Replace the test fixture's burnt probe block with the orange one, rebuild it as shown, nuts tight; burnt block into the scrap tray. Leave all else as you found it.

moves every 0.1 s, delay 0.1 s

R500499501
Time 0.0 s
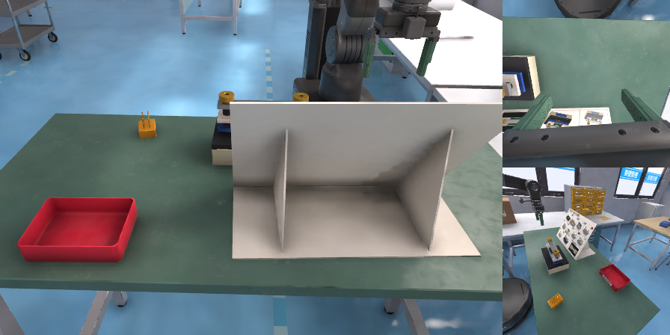C535 R572573438499600500600501510110e578488526

B500497500
B502489500
B504477500
B506465500
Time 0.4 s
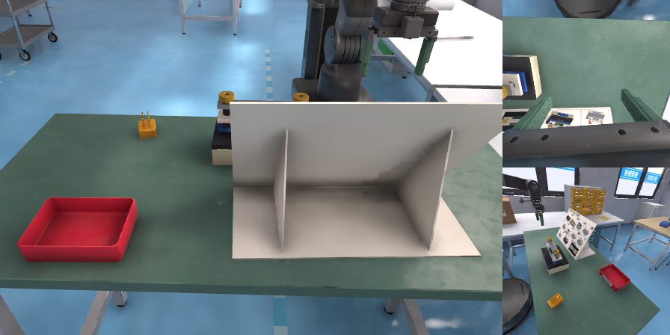C535 R566573436499600500600501510110e573488525

B507455500
B508447500
B509441500
B510437500
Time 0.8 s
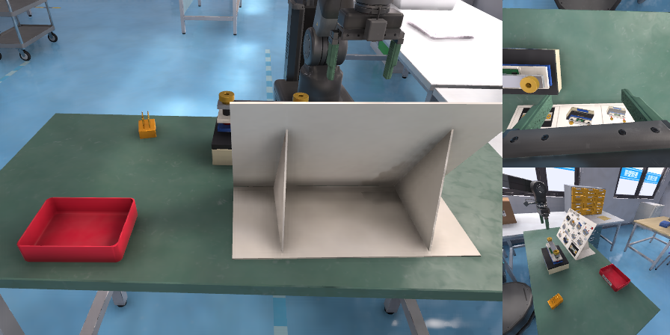C535 R546573431499600500600501510110e552488520

B510435501
B510435501
B509437500
B509442500
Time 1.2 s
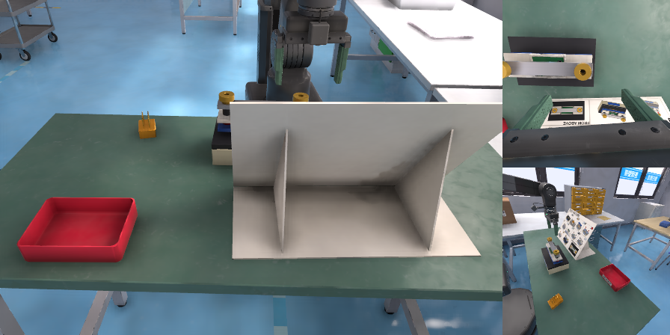C535 R515573424500600500600500510110e525488513

B508448500
B507456500
B505465500
B504476500
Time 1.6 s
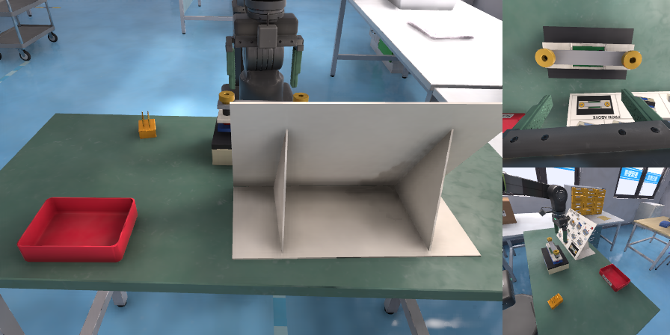C535 R499573419500600500600500510110e506488508

B502488500
R502500501
hold
hold
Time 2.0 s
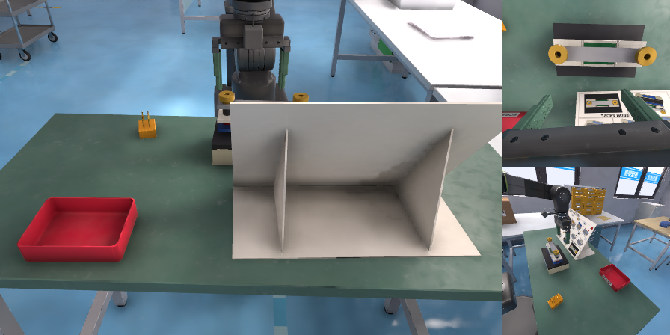C535 R497573419500600500600500510110e503488507

hold
R498500503500510500460
R496500506500523500460
R493500509500537499460
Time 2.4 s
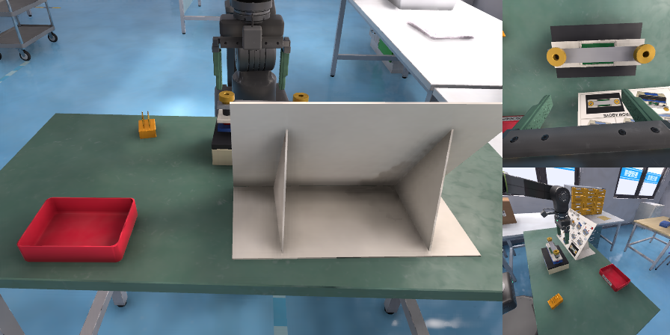C535 R496574420500600500599500487110e502488508

R491500511500549499500
R489500513500555500460
R489500513500556500466
R489500513500556500500
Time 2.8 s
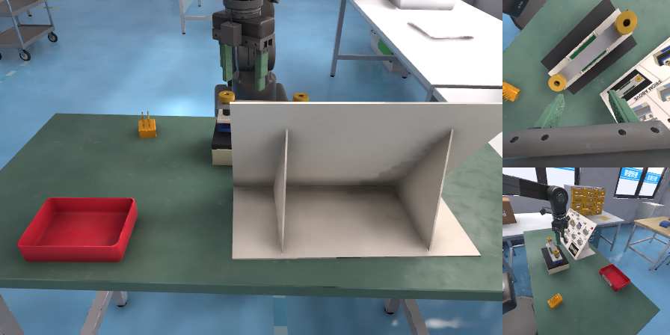C535 R492574425500600500567500426064e501487513

R489500513500557500500
R490501513501557500500
R490501513501556500500
R489500513500556500500
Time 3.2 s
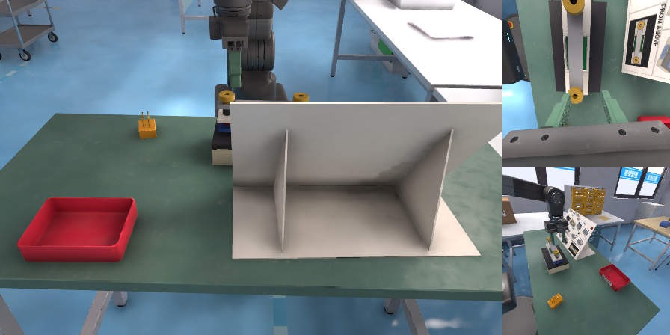C535 R487574431500600500479500402048e500486517

R490500513500554500500
R492500510500543500500
R495500506501530500500
R497500503500516500500
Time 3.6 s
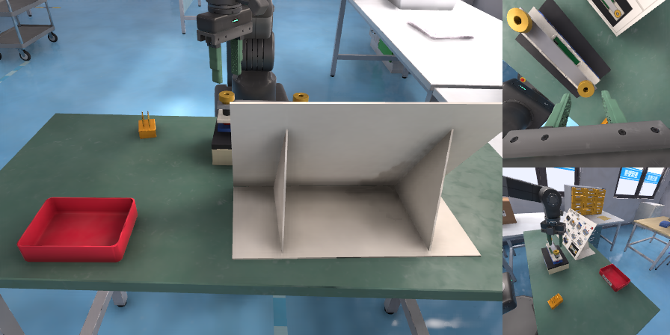C535 R484575434501600500429500429048e500486520

hold
hold
hold
R501506500
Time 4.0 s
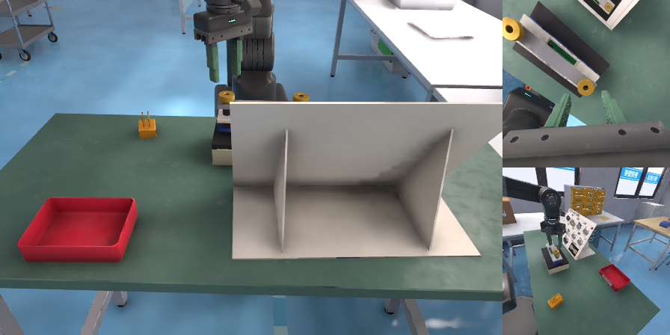C535 R483575434500600500428500430048e500486521

R501513501
R500520501
R500524501
R500522500
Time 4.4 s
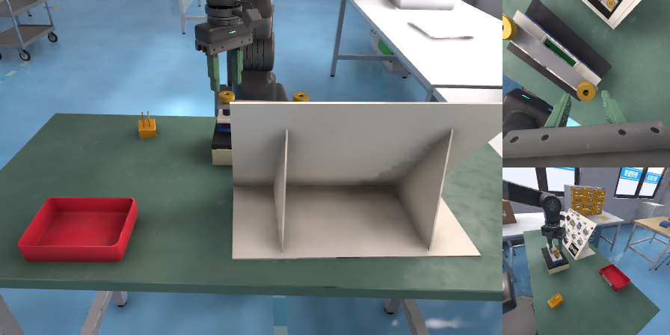C535 R484584434500600500428500430048e500486518

R500516500
R500508501
R500502501500500501500
hold
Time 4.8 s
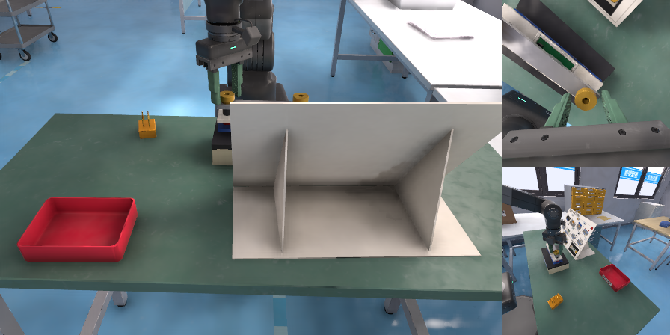C535 R483587434500600500428500430048e500486516

R500499501500500500474
hold
hold
hold
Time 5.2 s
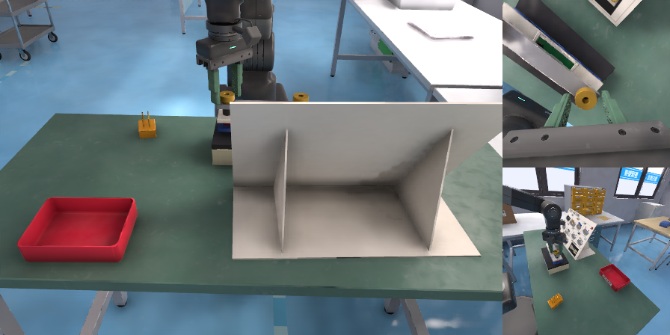C535 R484587434500600500428500430033e500486516

hold
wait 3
R500500500500476500500
R500500500500452500500
R500500500500442500500
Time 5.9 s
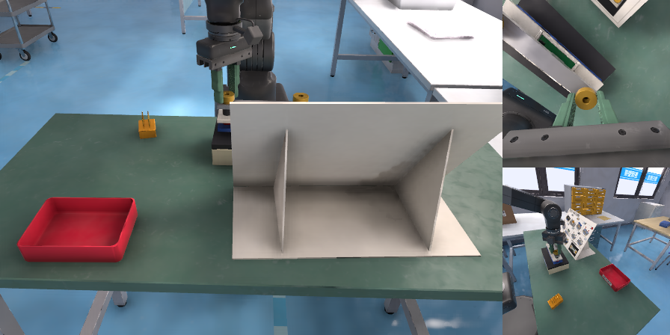C535 R483587434500600500447500415032e500486515

R501500500500441500500
R501500500500441500500
R501500500500441500500
R501500501499441500500
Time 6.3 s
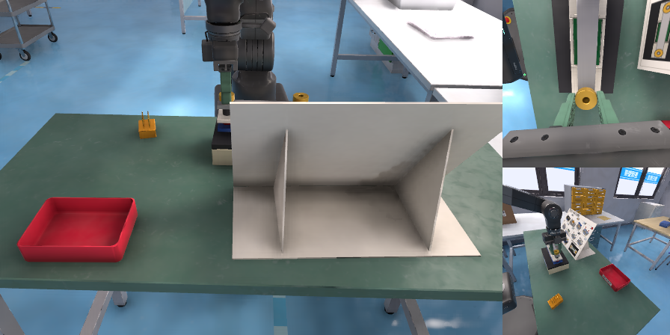C535 R483587434500600500531500405032e500486515

R501500501499441500500
R500500501500442500500
R500500501500442500500
R500500501500441500500
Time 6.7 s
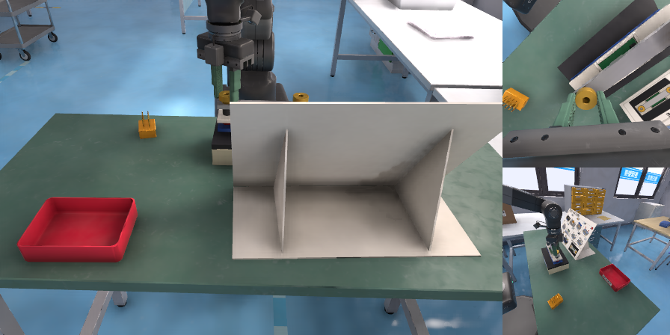C535 R484587434500600500593500462032e500486515

R500500502500441500500
R500500502500441500500
R500500502500441500500
R499500501500442500500
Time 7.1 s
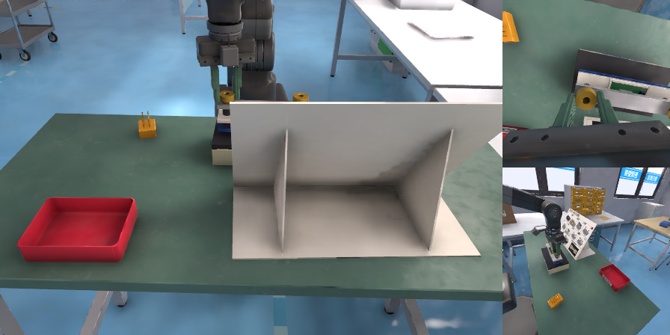C535 R484587434499600500583500556032e500486515

R499500501500442499500
R499500501500441500500
R499500501500441500500
R499500501500441500500
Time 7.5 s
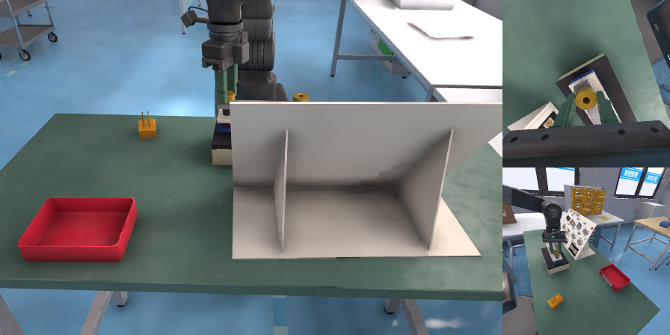C535 R484587434500600500521500598032e500486516

R499500501500441500500
R499500500500442500500
R499500500500442500500
R499500500500441500500
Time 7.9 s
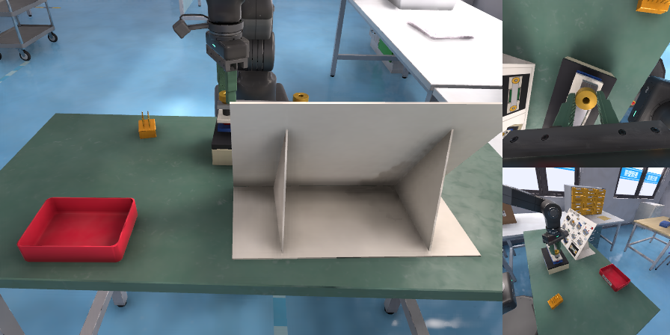C535 R484587434500600500431500572032e500486516

R499500500500445500510
R499500500500466500509
R499500499500487500500
hold
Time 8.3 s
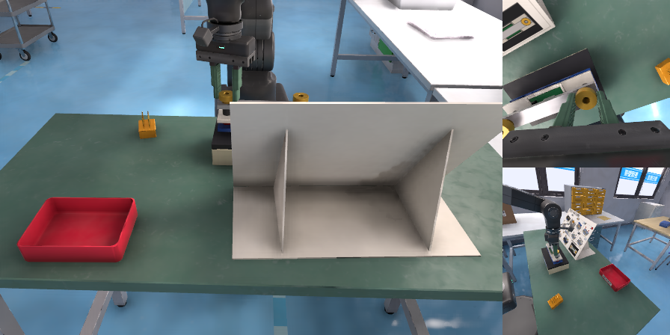C535 R484587435500600500404499528032e500486516

hold
hold
hold
hold
hold
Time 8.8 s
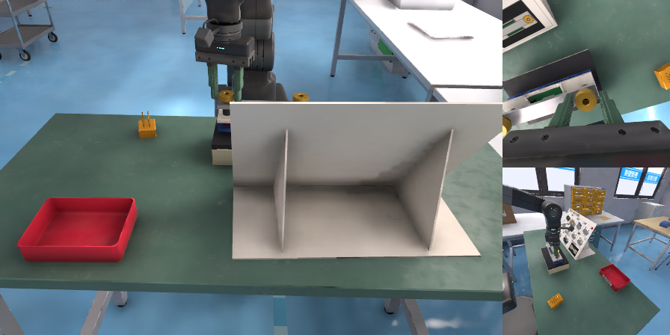C535 R484587434500600500404499527041e500486515

R501499501
hold
R500499502
hold
hold
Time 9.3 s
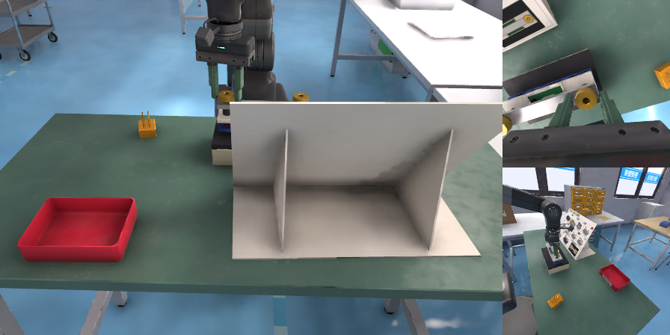C535 R484587435500600500404499527041e500486516

hold
R500500500500524500500
R500500500500549500500
R500500500500558500500
R501499501500558500500
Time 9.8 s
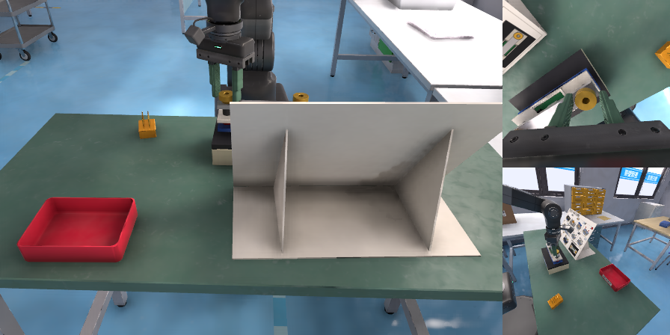C535 R484587434500600500426500567041e500486516

R501499501500559500500
R500500501500559500500
R500500500500559500500
R500500500500558500500
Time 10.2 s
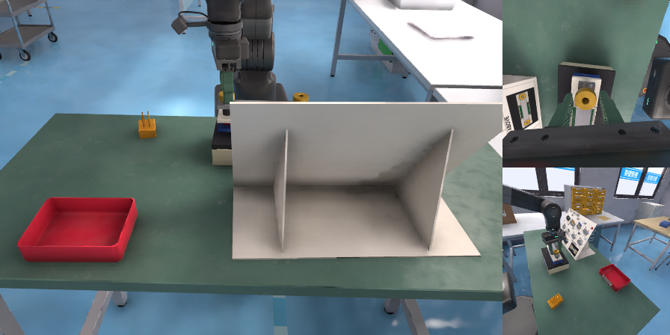C535 R484587434500600500514500599041e500486516

R500499500500558500500
R500499501500559500500
R500499501500559500500
R500500501501558500500
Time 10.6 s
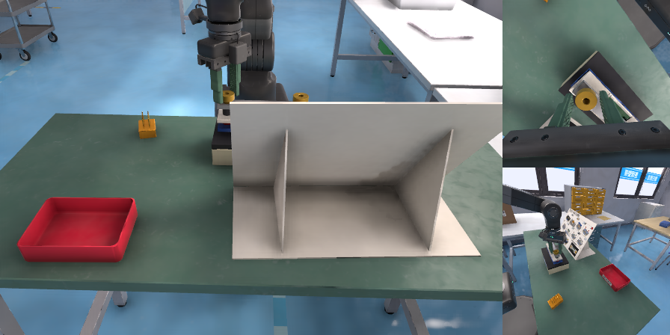C535 R484587434500600500579500562041e500486516

R500500500501558500500
R500500500500559500500
R501500501500559500500
R501500501500559500500
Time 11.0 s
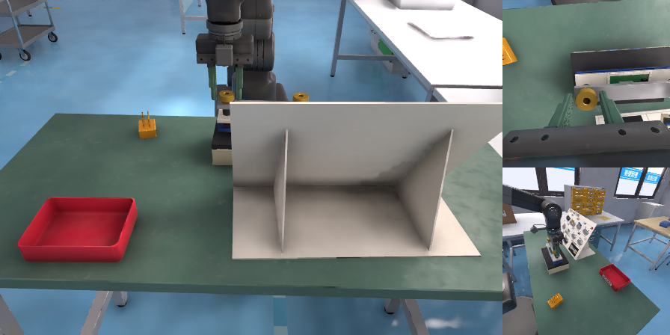C535 R484587434500600500598500479041e500486516

R500499500500559500500
R500499500500558500500
R500500501500558500500
R500500501500559500500
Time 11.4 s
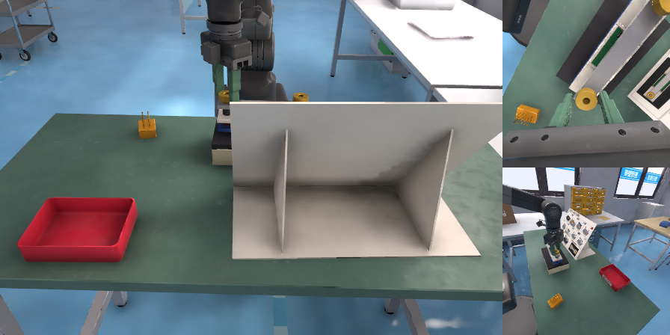C535 R484587434500600500547500412041e500486516

R500499501500559500500
R500499500500559500500
R500500500500558500500
R500500500500554500481
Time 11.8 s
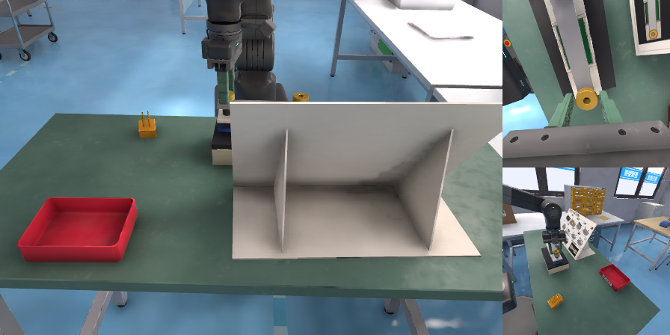C535 R484587434500600500453500412041e500486516

R500500501500534500500
R500499501500513500500
hold
hold
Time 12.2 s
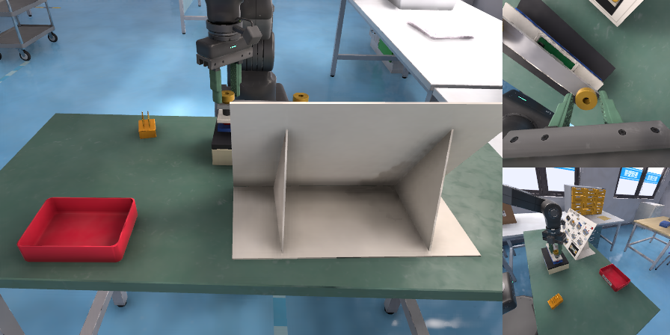C535 R484587434500600500428500430032e500486516

hold
R501499500499496500500
R501499500499476500500
R501499500499454500500
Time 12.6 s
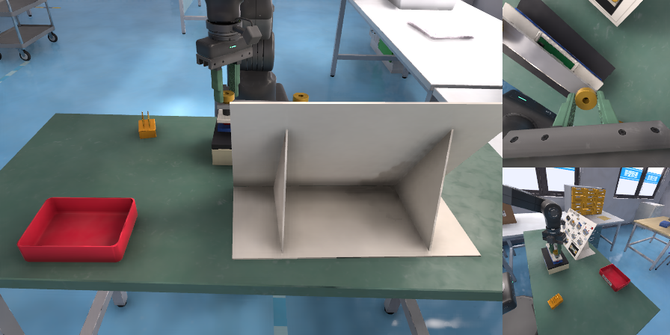C535 R484587434500600500439500421032e500486516

R501499501499443500500
R501499501499441500500
R501499501499441500500
R501499501499441500500
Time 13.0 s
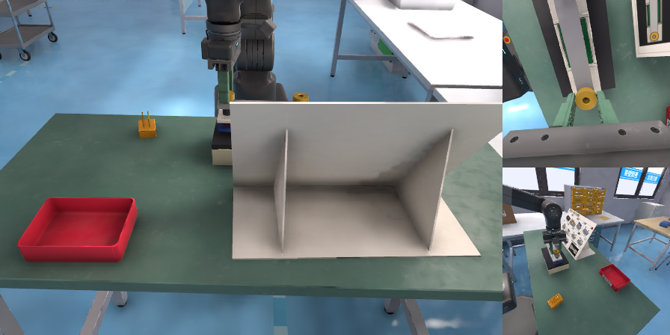C535 R484587434500600500520501402032e500486516

R501499501499441500500
R501499501499441499500
R501499501499441499500
R501499501500441499500
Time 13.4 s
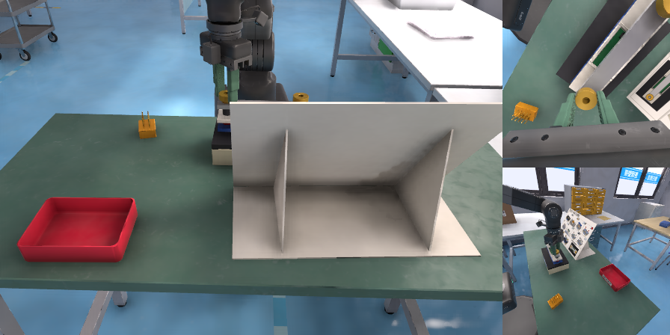C535 R484587434499600500582501443032e500486516

R501499502500441499500
R500499502500441499500
R500499502500442499500
R500499502500442499500
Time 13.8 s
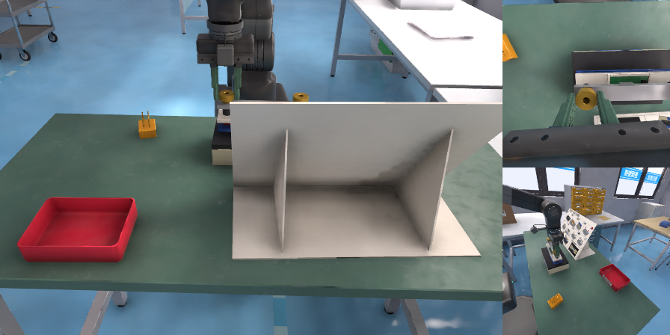C535 R484586434499600500593501537032e500486516

R500499502500441499500
R500499502500441499500
R500499501500441499500
R500499501500441500500
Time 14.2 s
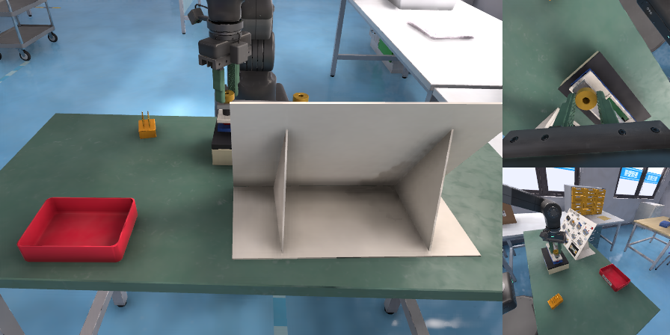C535 R484586434500600500531500595032e500486516

R500499501500442500500
R499499501500442500500
R499499501500441500500
R499499501500441500500
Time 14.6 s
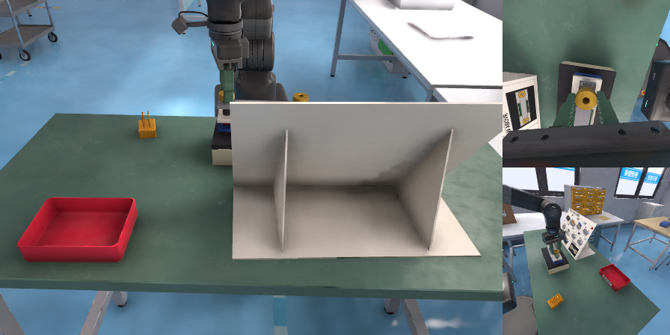C535 R484586434500600500457500590032e500486516

R500499501500441500500
R500499501500445500510
R500499500500466500509
R500499500500488500500
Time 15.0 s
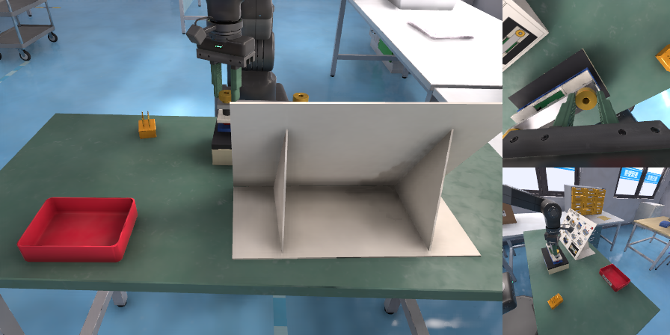C535 R484586434500600500405500531032e500486516

R500499500500498500500
R500500501
hold
hold
hold
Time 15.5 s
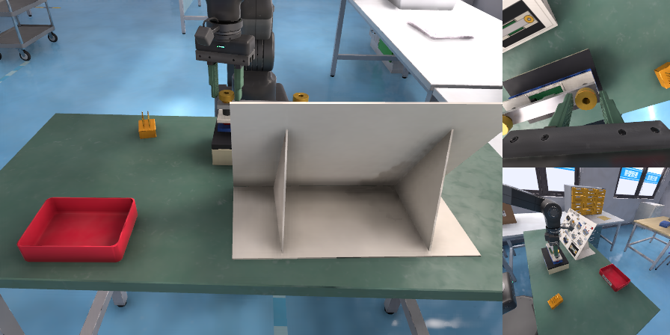C535 R484586434500600500404500527041e500486516

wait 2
R500500500500524500500
R500500500500548500500
R500499501500558500500
R500499501500559500500
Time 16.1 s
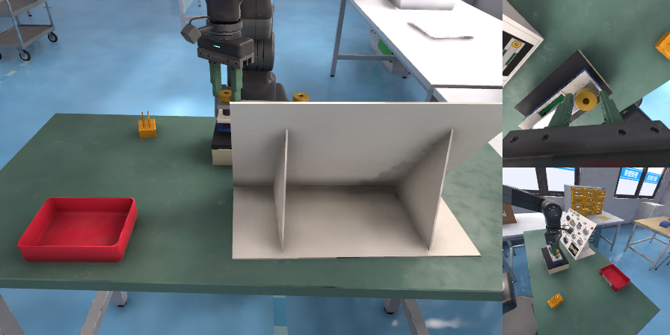C535 R484586434500600500433500574041e500486516

R500500501500559500500
R500500500500558500500
R500499500500558500500
R500499500500559500500
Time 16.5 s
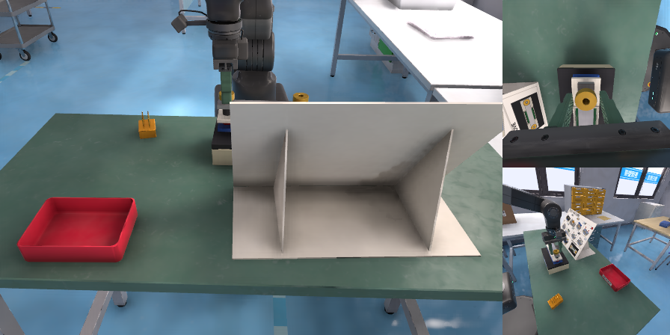C535 R484586434500600500514500599041e500486516

R501500501500559500500
R501500501501558500500
R500500501501558500500
R500500500500559500500
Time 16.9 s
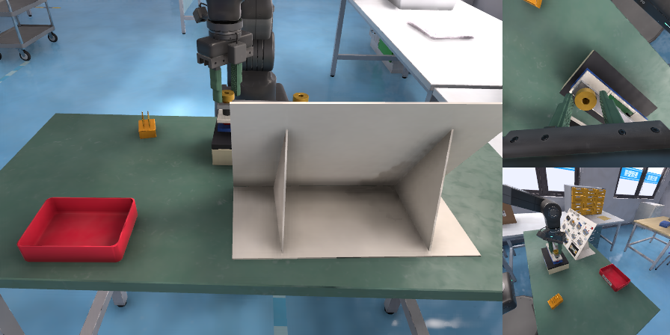C535 R484586434500600500585500553041e500486516

R500499501500559500500
R500499501500559500500
R500500500500559500500
R500500500500558500500
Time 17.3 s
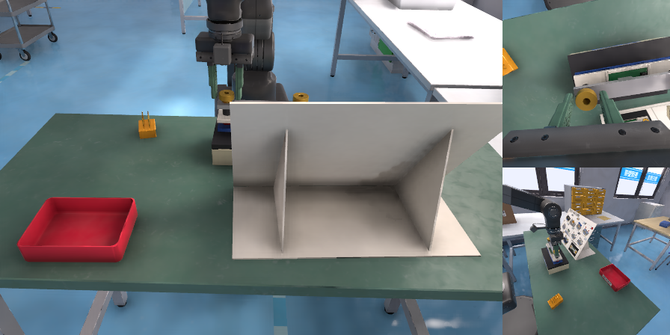C535 R484586434500600500591500459041e500486516

R500499500500558500500
R500499501500559500500
R500500501500559500500
R500500501500558500500
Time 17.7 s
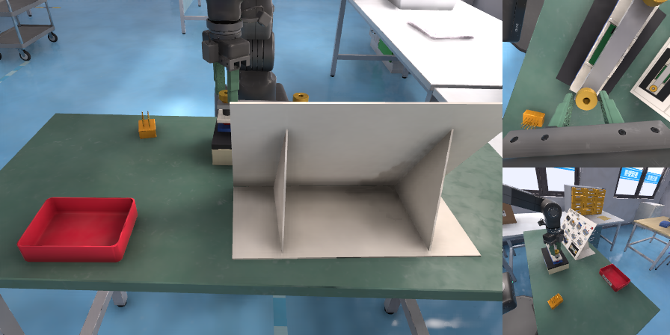C535 R484586434500600500537500407041e500486516

R500500500500558500500
R500499500500559500500
R501499501500559500500
R501500501500555500481
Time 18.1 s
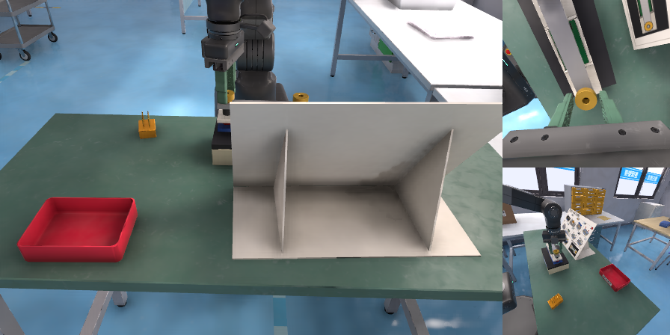C535 R484586434500600500453500412041e500486516

R500500501500534500500
R500500500500512500500
R500499500499502500500
hold
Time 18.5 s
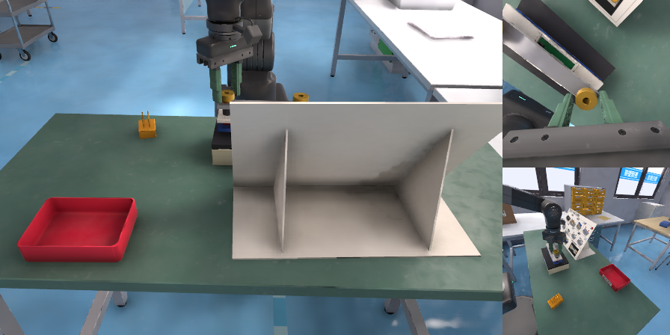C535 R484586434500600500428500430033e500486516

hold
R500499501500496500500
R500499501500476500500
R500499501500454500500
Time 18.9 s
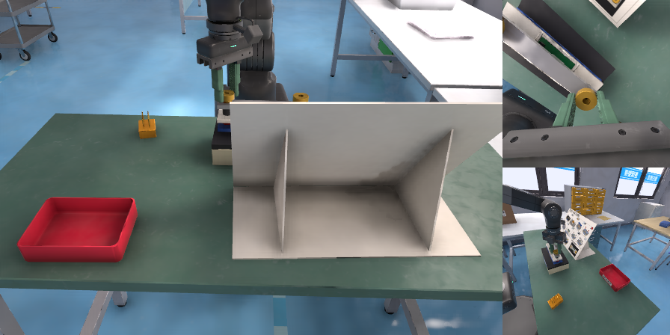C535 R484586434500600500447500415032e500486516

R500499501500443500500
R500499501499441500500
R500499501499441500500
R500499501500442500500
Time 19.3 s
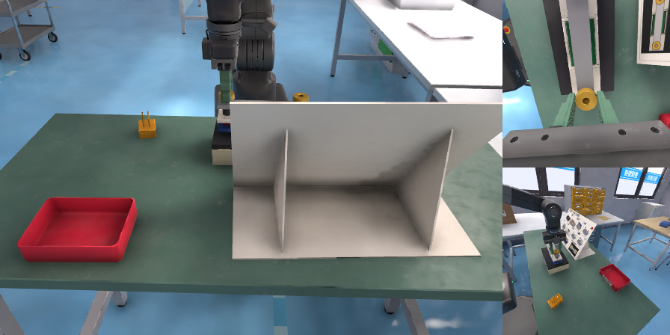C535 R484586434500600500531500405032e500486516

R500499501500442500500
R500499501499441500500
R500499501500441500500
R500499501500441500500
